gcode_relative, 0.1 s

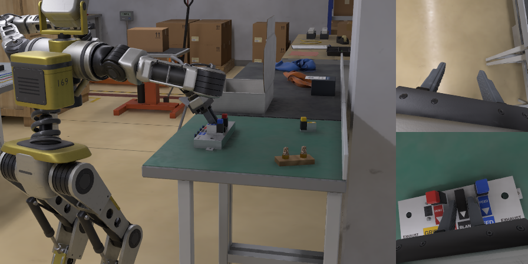R 321 -408 850, 17 -51 -85, -95 -30 -1, 23. L 408 200 1006, 50 0 -87, 0 -100 0, 64. Base. Camera -1259 -1303 1340, 82 50 -27, 52 -85 -1

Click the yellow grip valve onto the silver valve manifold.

T1 G91 G1 X0.0 Y0.1 Z13.1
